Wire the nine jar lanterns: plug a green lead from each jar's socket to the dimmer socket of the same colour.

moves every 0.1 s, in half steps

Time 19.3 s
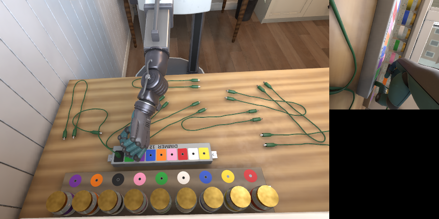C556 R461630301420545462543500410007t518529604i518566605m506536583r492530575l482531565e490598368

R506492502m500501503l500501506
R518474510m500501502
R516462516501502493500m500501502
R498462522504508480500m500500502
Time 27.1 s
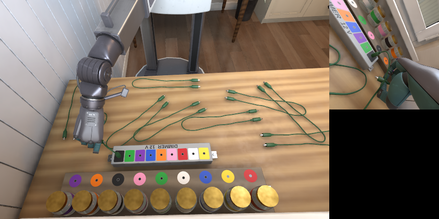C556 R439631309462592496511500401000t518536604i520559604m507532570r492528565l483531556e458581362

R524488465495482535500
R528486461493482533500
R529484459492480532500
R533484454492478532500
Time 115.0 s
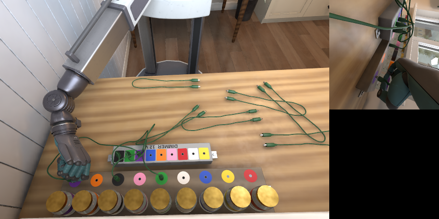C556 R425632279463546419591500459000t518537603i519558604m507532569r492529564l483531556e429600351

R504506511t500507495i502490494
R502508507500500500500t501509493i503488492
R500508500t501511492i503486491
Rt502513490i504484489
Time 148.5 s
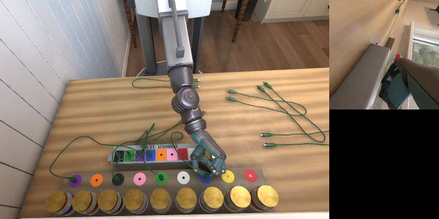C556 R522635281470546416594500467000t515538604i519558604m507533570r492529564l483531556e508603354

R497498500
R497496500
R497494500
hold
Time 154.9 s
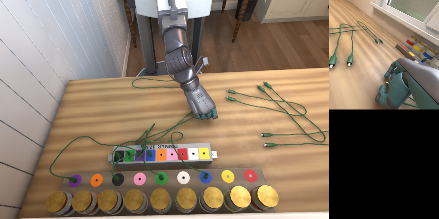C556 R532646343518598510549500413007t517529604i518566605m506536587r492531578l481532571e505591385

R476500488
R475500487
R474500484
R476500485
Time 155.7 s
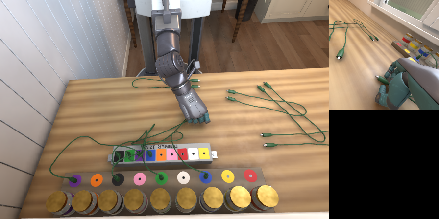C556 R525646340518598510549500413007t517529604i518566605m506536587r492531578l481532571e499592381

Ri499501500
hold
Rt500502500i499499500
Rt500505500i500496500
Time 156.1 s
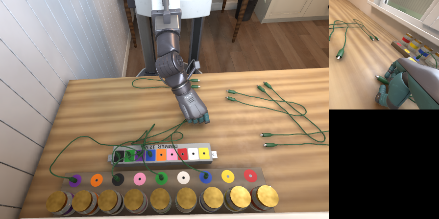C556 R525646340518598510549500413006t517530604i518566604m506536587r492531578l481532571e499592381

hold
R498502499i501496500
Rt500502500i501496499
Ri501495499
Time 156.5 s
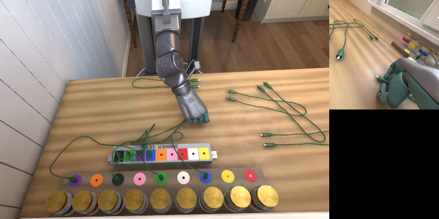C556 R525646340518598510549500413000t518534604i519561604m506536587r492531578l481532571e499592381

Rt500502500
Rt500500499i500498499l501500500
Rt501507496i501493496m500499497r500499497l501500497
Rt501513493i502488492m500498496r500499496l502499496
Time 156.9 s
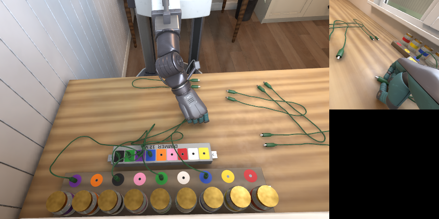C556 R525646340518598510549500413000t518535603i519558603m506536585r492531577l482532569e499592381

Rt502514492i503487491m500498496r500499496
Rt501510495i501489494m500498496r500499496l502499496
Rt501507497i499494498m500498496r500499496l502499496
Rm500499496r500499496
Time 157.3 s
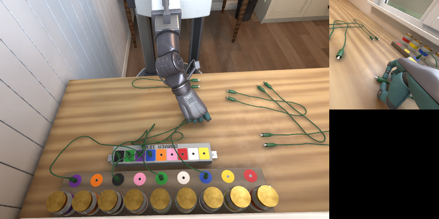C556 R525646340518598510549500413000t518536604i522558604m506533580r492530573l484531564e499592381

Rt501508495i498492496m500499496r500499496l501499496
Rt501510494i500490494m500499496r500499496
Rt501511493i501488492m500499496r500499496l500500497
Rt501513492i502487491m501499496r500499496
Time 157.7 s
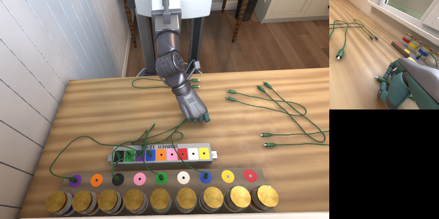C556 R525646340518598510549500413000t518537604i521558604m506532576r492528569l484530560e499592381

Rt502514491i502486490m501499496r500499496l500501498
Rt502515490i501486490m500500497r500500496
Rm500500497l500501498
Ri503486491m500501498
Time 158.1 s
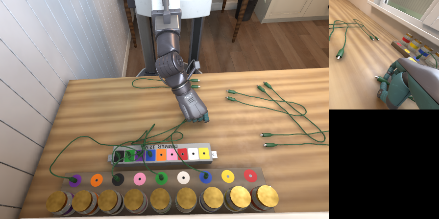C556 R525646340518598510549500413000t518537604i519558603m507532572r492528565l483531557e499592381

R497496497
R487474487497500503500m500501498r500501498
R479452475495502509500t502513491i503488492
R471450466491502521500t501509495i501492496r500500497
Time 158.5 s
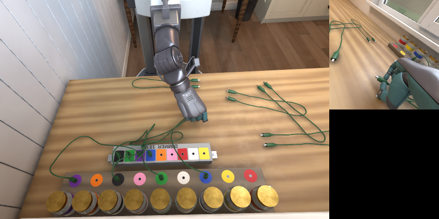C556 R522640336514599508548500412000t518537604i519558603m507533570r492529564l483531557e498587380

R465458461486502530500t501507495i501493497
R463466456483502533500
R463472456483500533500t501509494i502491494r499500499
R462474455480500533500t501510493i503489493
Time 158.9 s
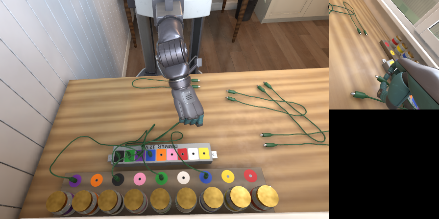C556 R514633327490599496547501412000t518537604i519558604m507533570r492528563l483531556e501580377

R460478454480502533500t501512492i503487491
R460478454482502534500t501513491i501486490
R460480454482502534500t502515490i497486490
R460482454482502534500
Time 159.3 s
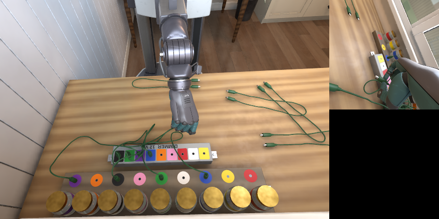C556 R505628317466593484546501411000t518537604i520557603m507533570r492528563l483531556e504577373

R460484454482502534500i502486491
R462484452482502534500
R462484452482502534500
R460486454483502533500
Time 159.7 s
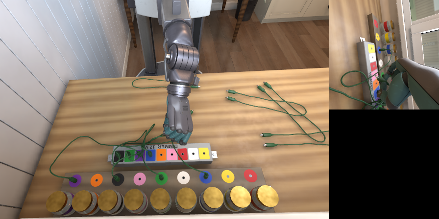C556 R496624307445579474544501410000t518537604i520557603m507533570r492528563l483531556e506578369

R459488455483502533500
R464496459487502525500
R471502466490500518500
R480504481494500510500t502513491i502488493
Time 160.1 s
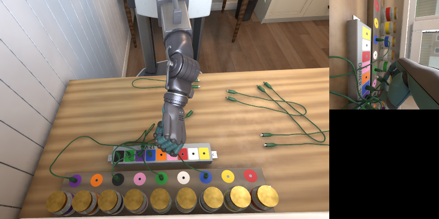C556 R489622299433567468543501410000t518537604i520557603m507533570r492528563l483531556e506582364

R491504492t502509494i501492496l501500500
Rt501507495i501494497
hold
Rt500506495l501500501
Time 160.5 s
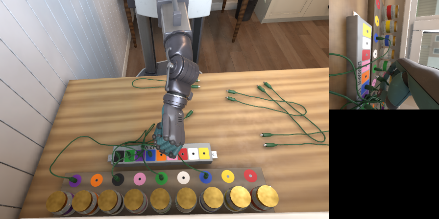C556 R488623299432566467543500410000t519537604i519559605m507533570r492528563l483531556e506583363

hold
R496502499499500502500t500507495i501492495
R494512498493500512500t500508495i501491495
R491522498489500522500i501491494
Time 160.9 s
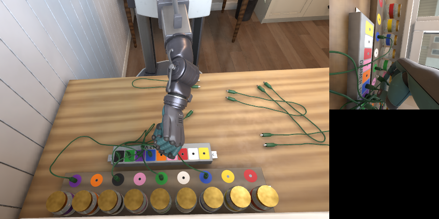C556 R488624298428561465543500410000t519537603i519559604m507533570r492528563l483531556e507585364

R491526498488500527500
R491524498488500524500
R494522498492500516500i502491495
R497518497494500510500
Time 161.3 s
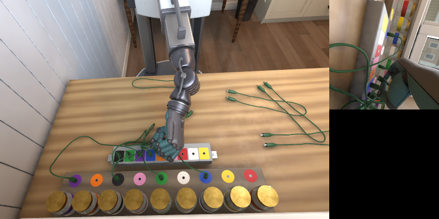C556 R486628298420547462543500410000t518537604i519558604m507533570r492528563l483531556e510595365

R497514497
R498510499
R503508503
R509506505
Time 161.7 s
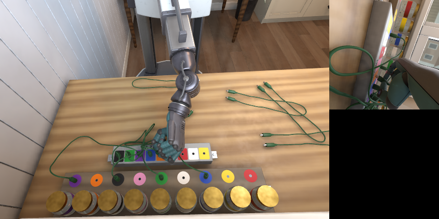C556 R487630298420545461543499410000t518537603i519559604m507533570r492528563l483531556e510598365

R513504506t501509494i502490494
R515506504t501511493i502488492
Rt502513492i502486491
R500506500t503515490i501485490
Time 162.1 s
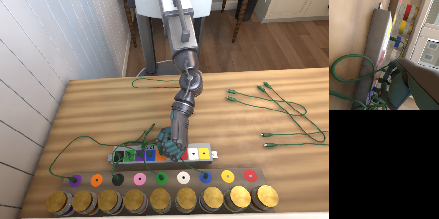C556 R489631299420545461543499410000t516537604i520557603m507533570r492528563l483531556e513598366

Rt503518488i502483487
Rt504520486i504481486
hold
hold
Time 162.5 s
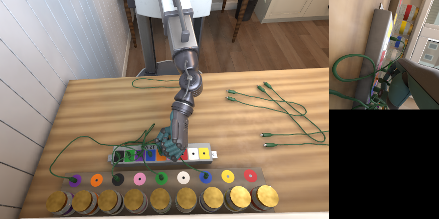C556 R489631299420545461543499410000t516537604i519557603m507533570r492528563l483531556e512598366

R500508497t505526479i506477479
R501514498t506527477i507476477
R497518497t506528476i507475476
R494520498
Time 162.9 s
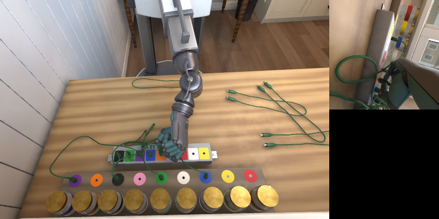C556 R489632299420545461543499410000t516538604i519557604m507533570r492528563l483531556e513599366

R495522496
R497518497
R497518497
hold
hold
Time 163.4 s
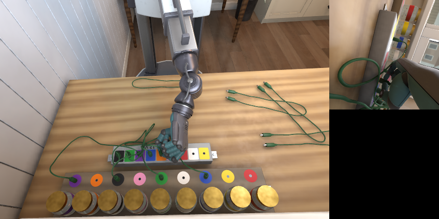C556 R489633299420545461543499410000t514538604i519558604m507533570r492528563l483531556e512601366

hold
R497506497
R498498499
R497496500
R497494500
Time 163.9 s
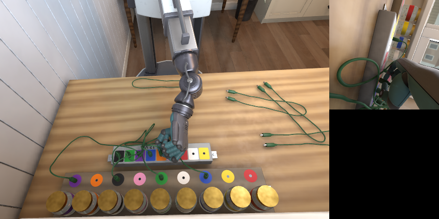C556 R489633299420546461543500410000t515538604i519558604m507533570r492528563l483531556e512600366

hold
Rt506525478i506476478
Rt506527475i507474475
hold
R500498500
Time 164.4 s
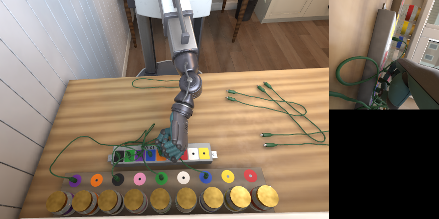C556 R489633299420545461543500410000t516538605i519557604m507533570r492528563l483531556e512600366

Rt506528477i507475476l500500501
R498500499t505521483i505480484m500500503r500500503l501500503
R497500497t502507495i501495496m499501510r500500506l500500505
Rt501494500i499507501m499503515r499502511l500501512
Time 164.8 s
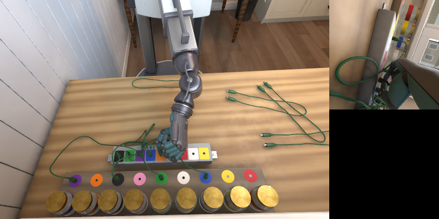C556 R489632299420545461543500410000t516538605i519557604m507532573r492528566l483531558e512600366

R500496500t501491501i499510502r499502509l500501508
R509494505t501490501i499511502
R518492510t501494500i499506501m500501503r500501503l500501502
R522492511t500499499i499501500m500501502r500501503l500501502
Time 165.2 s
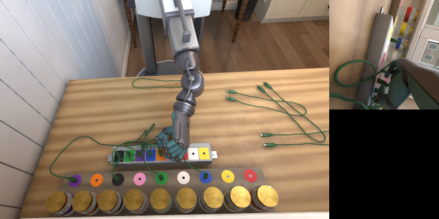C556 R491631300420545461543499410009t518528605i518568605m506535585r491530576l482532566e514599367

R521492509m500501502l500501502
R512496505i500498500l500500504
Rl500500503
Rl500500502
hold
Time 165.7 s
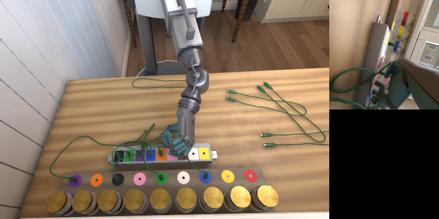C556 R494630301420545461543499410007t517529604i518566605m506536587r491531579l482532570e517598369

R500498500
R510484506
R521468512501500498500
R523464516509498489500
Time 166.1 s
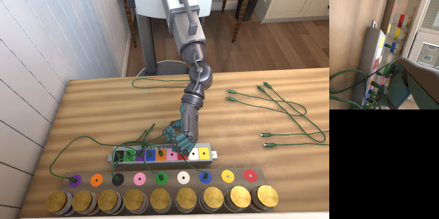C556 R497626303420547462543500410007t517529604i518566605m506536587r491531579l482532570e518595370

R517468520515496479500
R512480523519494471500
R507492526520494470500
R504498529521494468500
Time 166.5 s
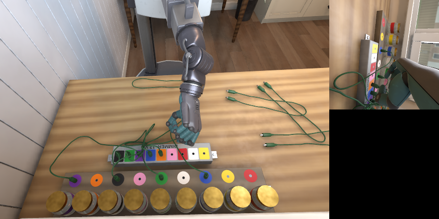C556 R500623309433566466547503412007t517529604i518566605m506536587r491531579l482532570e515584373

R503504531521494468500
R504506529521494468500
R503508531521494468500
R504506529521494468500
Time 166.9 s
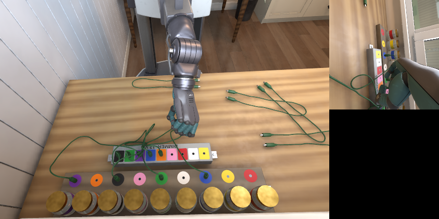C556 R502625316451583475552505415007t517529604i518566605m506536587r491531579l482532570e508578375

R503508531523494467500
R501510530523492467500
R503510528521492468500
R503510528523494467500
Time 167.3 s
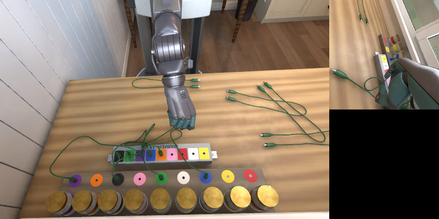C556 R504627322473595486558505419007t517529604i518566605m506536587r491531579l482532570e499575375

R504512529524494468500
R503512531523494470500
R501512530521494468500
R501514530523494467500
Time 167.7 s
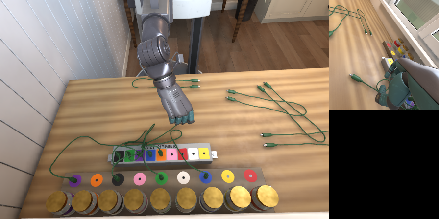C556 R506630330496600500563503422007t517529604i518566605m506536587r491531579l482532570e491576373

R503514528523494467500
R501516527523494470500
R502518525522494471500
R502520520516496477500
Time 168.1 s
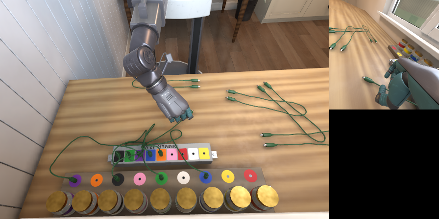C556 R508633336517597515567501425007t517529604i518566605m506536587r491531579l482532570e482581371

R500520516511498483500
R498514509
R500506503503498497500
R500502500
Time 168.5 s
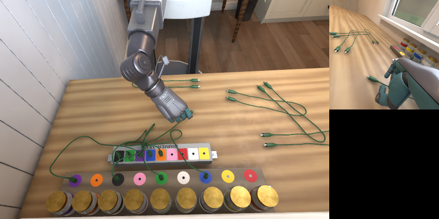C556 R508636338522596519567500426007t517529604i518566605m506536587r491531579l482532570e480585370

hold
hold
R509506502500498500500
R519514505500496500500
R525520508500494500500
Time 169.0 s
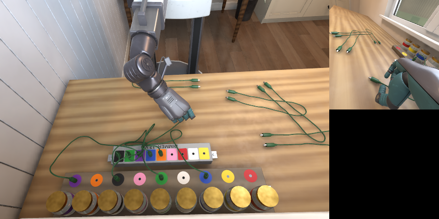C556 R511638339521596520569500428007t517529604i518566605m506536587r491531579l482532570e481586370

R525522508500494500500
R520526507500494500500
R515526504
R509524502
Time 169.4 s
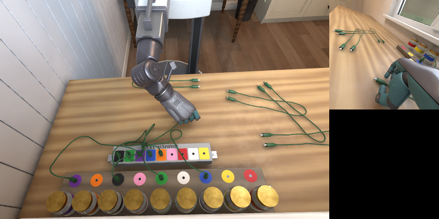C556 R515643340520596521571500430007t517529604i518566605m506536587r491531579l482532570e485590371

R504520501
R500518500
R498512499
R498506499
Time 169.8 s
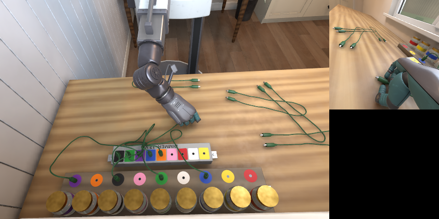C556 R515646340521596520571500430007t517529604i518566605m506536587r491531579l482532570e485593371

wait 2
Rt500503500i500497500
Rt500505500i500495500
hold
Ri501495499
R498502499t500502500i501495499
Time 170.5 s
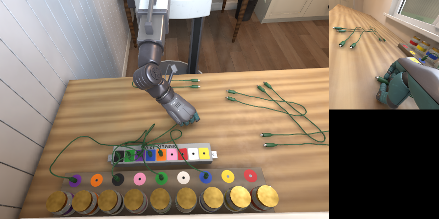C556 R515646340520596520571500430000t518534604i519560605m506536587r491531579l482532570e485593371

Ri501495499
Rt500498500i500499500
Rt500504497i501495496m500499498r500499497l501500499
Rt501510494i502489492m500498496r500499496l501499496
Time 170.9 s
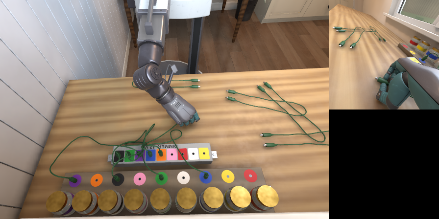C556 R515646340520596520571500430000t518534603i519558603m506536586r491531578l482532569e485593371

Rt502515492i503486490m500498496
Rt501511494i502489493m500498496r500499496l502499496
Rt500509496i501492496m500498496r500499496l502500496
Rt500506497i501494498m500498496r500499496
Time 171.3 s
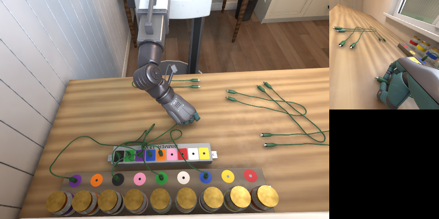C556 R515646340521596520571500430000t518536604i519557603m506533581r491530573l484531564e485593371

Rt500506496m500499496r500499496l501499496
Rt501508495i502492496m500499496r500499496l500499496
Rt501509494i502490494m501499496r500499496
Rt501511493i502488492m501499496r500499496l500500498
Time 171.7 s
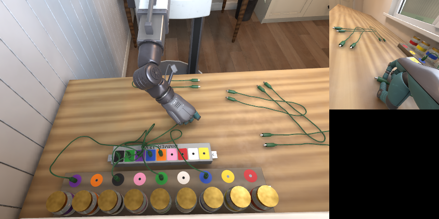C556 R515646340521596520571500430000t518536604i523557604m507532576r492529569l484530559e485593371

Rt501512492i500487491m500499496r500499496l500501498
Rt501514490i499486491r500500496
Rt502515490m500500497r500500496l500501499
hold
R490488494500498500500m500501498r500500497
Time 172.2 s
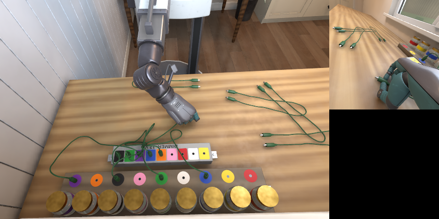C556 R515646340521596520571500430000t518536604i519557603m507532572r492528566l483531557e485593371

R474462484497498503500
R455444473489494507500t501513491i502488493m500501498
R440442463480490512500t500508494i501492496r500501497l501500500
R426448454473488514500t501510493i502491495r500501498
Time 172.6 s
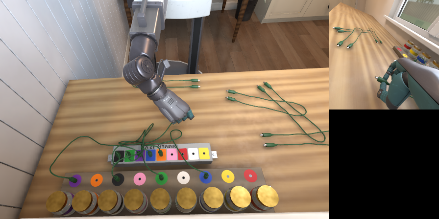C556 R507636335515598514574498433000t518536605i520557604m507533570r492528565l483531556e480585368

R422454453470486517500t501511492i502489494
R420458452469486518500t501513491i502488492
R419460451467486517500t502514489i501486490
R417464449467486517500t502515489
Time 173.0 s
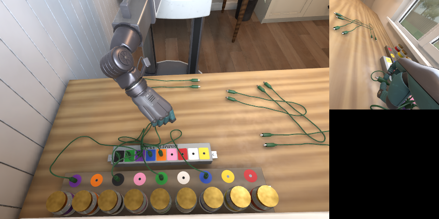C556 R490627324503600492581494442000t518536604i519557604m507533570r492529564l483531556e470577365

R416464448469486518500
R420466449469486518500
R420468449467486517500
R417470446467486517500
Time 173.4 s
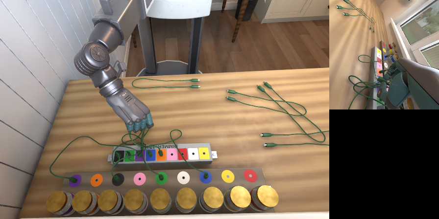C556 R472619313492595469588492453000t518537604i519557604m507533570r492529564l483531556e458572362

R418470445469486518500
R421472442469488518500t501513490i502488493
R422474440467488517500i502489493
R428482437467486517500i502488493
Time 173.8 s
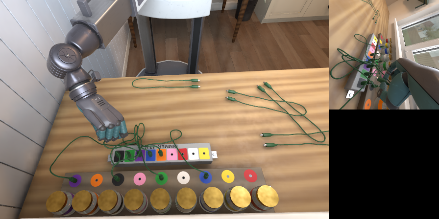C556 R455613300485584448593494463000t518537604i520557604m507533570r492529564l483531556e445570356

R432492428469486518500t501512491i501489493
R446514424470488517500t500508493i500493496r500500498
R461540425473490514500t500509493i501492496
R478556440481492510500t501510493i503488492
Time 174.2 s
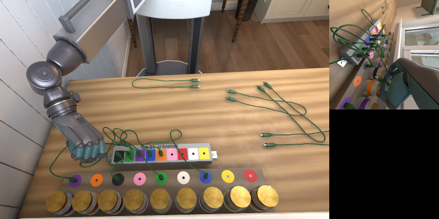C556 R443615284481569430596499473000t518537604i519558604m507533570r492529564l484531556e436576347

R491558464t501512492i503486490
R500544487t501514491i503485489
R501524498t500510494i502489493
R500508500t500507496i501492496
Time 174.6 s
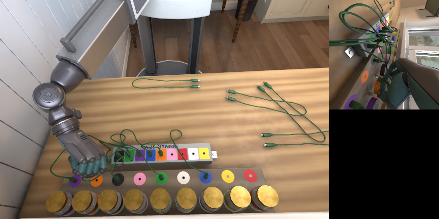C556 R442624279481566427597500475000t518536604i521557603m507533570r492529564l484531556e435585343

Ri500492496
hold
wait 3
R500500500
hold
